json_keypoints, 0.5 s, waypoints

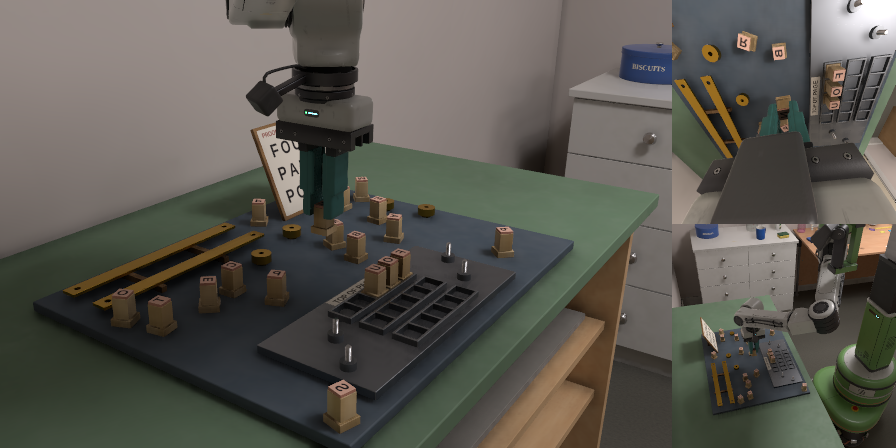R 708 31 106, 1 1 -100, -100 7 -1, 16. Base. Camera 335 718 385, 43 -83 -36, -89 -46 0
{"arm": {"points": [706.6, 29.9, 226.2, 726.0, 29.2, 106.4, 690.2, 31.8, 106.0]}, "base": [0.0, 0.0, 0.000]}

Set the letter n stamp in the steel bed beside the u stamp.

{"arm": {"points": [633.8, 87.9, 234.8, 644.3, 86.8, 114.8, 624.5, 89.6, 114.7]}}
